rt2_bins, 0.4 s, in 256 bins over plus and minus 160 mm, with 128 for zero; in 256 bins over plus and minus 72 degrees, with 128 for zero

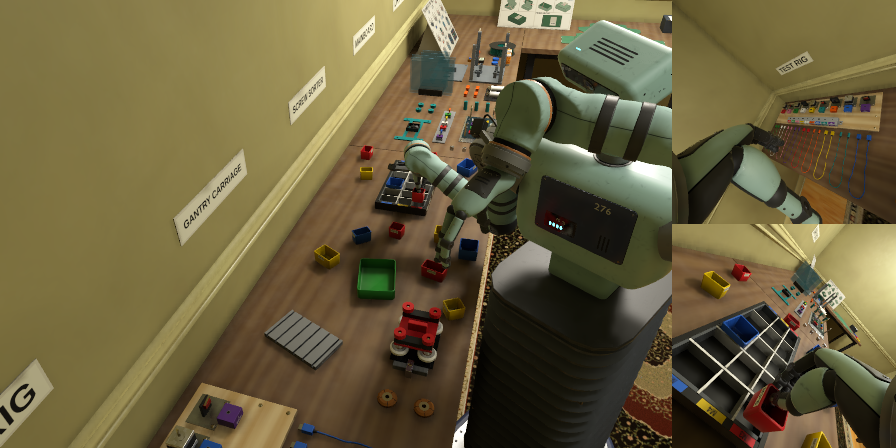R -118 -590 75, -1 -1 -100, -90 -44 2, 0, tips 13 34 104, 20 45 106, 5 46 105. L 468 -10 514, 0 1 -100, -100 0 0, 81, tips 13 10 103, 18 -89 104, 3 -90 105. Base. Camera 974 327 985, -51 -63 -59, -76 65 -4

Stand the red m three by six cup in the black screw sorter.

0 128 128 118 128 128 127 255 128 128 128 128 128 128 128 128 128 128 128 128 128 128 128 0 128 128 128 128 128 128 128 128 128 128 128 128
